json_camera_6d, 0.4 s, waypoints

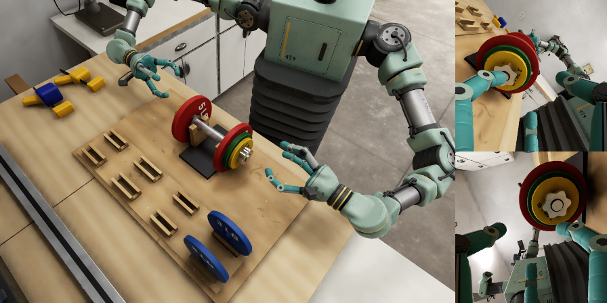R -194 -221 873, 75 55 -38, 43 3 90, 73, tips 0 -45 146, 39 22 147, -38 23 146. L 136 17 706, -74 -54 39, 9 -66 -74, 73, tips 0 45 146, 39 -23 147, -39 -22 147. Base. Camera 738, 1 -59 -81
{"right": {"position": [-0.194, -0.221, 0.873], "rotation": [-0.504, 0.837, 0.211, 0.434, 0.034, 0.900], "gripper": 0.073, "thumb": [0.000, -0.045, 0.146], "index": [0.039, 0.022, 0.147], "middle": [-0.038, 0.023, 0.146]}, "left": {"position": [0.136, 0.017, 0.706], "rotation": [-0.661, 0.518, -0.543, 0.093, -0.662, -0.744], "gripper": 0.073, "thumb": [0.000, 0.045, 0.146], "index": [0.039, -0.023, 0.147], "middle": [-0.039, -0.022, 0.147]}, "base": [0.000, 0.000, 0.000]}

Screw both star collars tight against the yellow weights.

{"right": {"position": [-0.199, -0.239, 0.868], "rotation": [-0.500, 0.841, 0.207, 0.434, 0.036, 0.900], "gripper": 0.074, "thumb": [0.000, -0.045, 0.146], "index": [0.039, 0.023, 0.147], "middle": [-0.039, 0.023, 0.146]}, "left": {"position": [0.148, 0.012, 0.693], "rotation": [-0.657, 0.522, -0.544, 0.097, -0.656, -0.748], "gripper": 0.074, "thumb": [0.000, 0.045, 0.146], "index": [0.039, -0.023, 0.147], "middle": [-0.039, -0.022, 0.147]}, "base": [0.000, 0.000, -0.001]}
